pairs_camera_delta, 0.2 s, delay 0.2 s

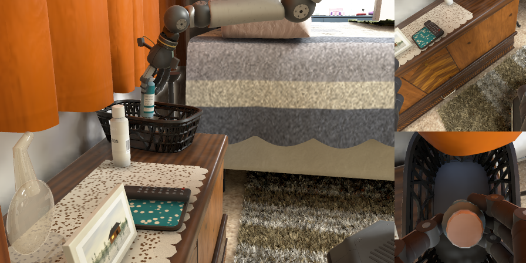R -155 -138 1195, -41 80 45, 39 -29 87, 31, tips 0 -22 144, 23 17 145, 0 27 147, -23 17 145. L 391 -39 639, -71 39 59, 67 12 73, 126, tips 0 76 145, 23 -74 147, 0 -74 147, -23 -74 147. Camera 414, 0 -95 -31

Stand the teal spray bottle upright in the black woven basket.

R: position x=+0 y=+40 z=+11 rotation rx=+1.1 ry=+0.6 rz=-2.6 grip=-15 thumb thumb_x=+0 thumb_y=+13 thumb_z=-4 index index_x=+0 index_y=-3 index_z=-1 middle middle_x=+0 middle_y=-16 middle_z=-5 ring ring_x=+0 ring_y=-2 ring_z=-1 | L: position x=+0 y=+0 z=+0 rotation rx=+0.0 ry=+0.0 rz=+0.1
